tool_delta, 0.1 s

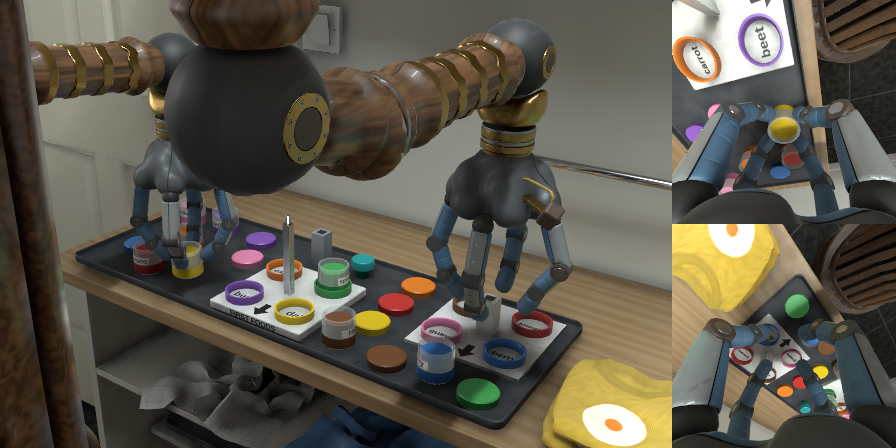R 192 449 841, 0 100 0, -86 0 51, 62, tips 0 -41 179, 41 0 179, 0 41 179, -41 0 179. L -221 507 1078, 0 100 0, -7 0 -100, 40, tips 0 30 178, 30 0 178, 1 -29 178, -29 0 178. Base. Camera 571, 0 39 92, 100 -1 0

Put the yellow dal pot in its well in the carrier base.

R500500500500500500500i500500500m500500500r500500500 L521527475500500507486t500488494i481499491m498519491r520500490 B500500500
